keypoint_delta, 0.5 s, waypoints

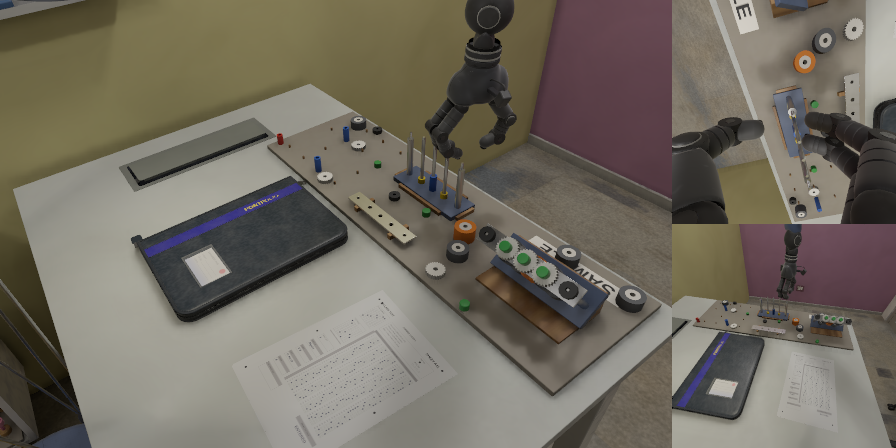R 222 546 843, -3 100 0, -96 -2 -29, 46, tips 0 -35 159, 15 33 160, -15 33 160. Base. Camera 705, -4 65 76, 100 7 0

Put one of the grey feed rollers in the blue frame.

R597551394502499466501499538t500500500i500500500m500500500
